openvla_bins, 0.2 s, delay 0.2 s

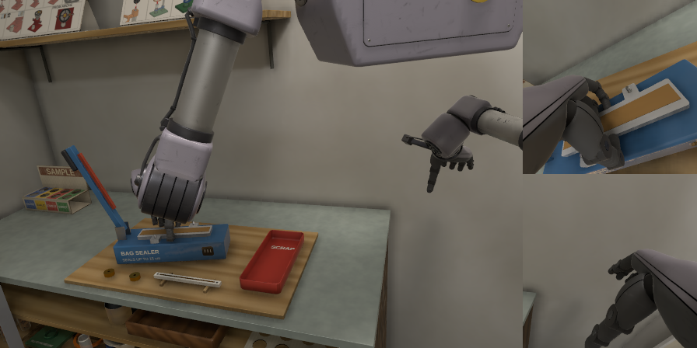R 470 5 1025, 10 76 64, 65 -54 53, 96, tips 15 -12 123, 26 105 124, 5 106 125, -16 106 122, -40 102 103. L -239 167 1068, 10 93 34, 10 33 -94, 24, tips 15 -20 108, 23 -73 109, 5 -43 72, -11 -40 64, -27 -38 58. Base. Camera 570, -9 -94 -34

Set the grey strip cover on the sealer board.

128 128 128 128 128 128 255 128 128 128 128 128 128 128 128 128 128 128 128 128 128 128 127 122 126 128 128 128 23 128 128 128 128 128 128 128 128 127 128 128 127 128 128 127 128 128 128
